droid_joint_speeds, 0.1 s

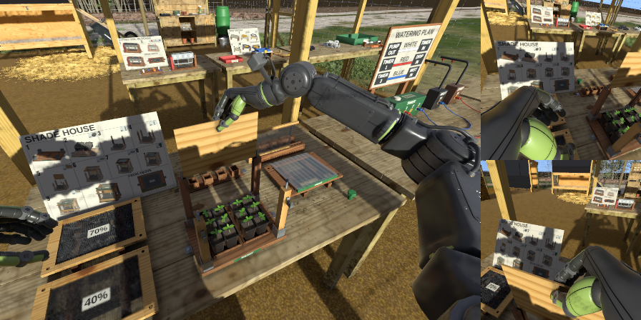R joints 86 58 -69 92 96 -51 38, 584 -198 354, 6 62 -78, 99 9 14, 0, tips 16 38 124, 21 53 126, 5 51 125, -13 50 121, -28 48 109. L joints 46 72 -31 132 80 -56 71, 419 166 310, 2 -69 -72, -100 -2 -1, 42, tips 15 -18 124, 21 -75 126, 3 -76 125, -13 -76 122, -28 -78 110. Torso joints 462. Base. Head -25 37. Camera 102 -36 624, 72 -33 -61, -42 -91 0

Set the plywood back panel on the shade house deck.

[-0.05, 0.01, -0.01, 0.01, -0.02, 0.05, -0.01, 1.00, 0.000, 0.000, 0.000, 0.000, 0.000, 0.000, 0.000, 0.000, 0.000, 0.000, 0.000, 0.000, 0.000, 0.000, 0.000, 0.00, 0.00, 0.00, 0.00, 0.00, 0.00, 0.00, 0.56, 0.000, 0.000, 0.000, 0.000, 0.000, 0.000, 0.000, 0.000, 0.000, 0.000, 0.000, 0.000, 0.000, 0.000, 0.000, 0.000, 0.000, 0.000, 0.00, 0.00, 0.00]
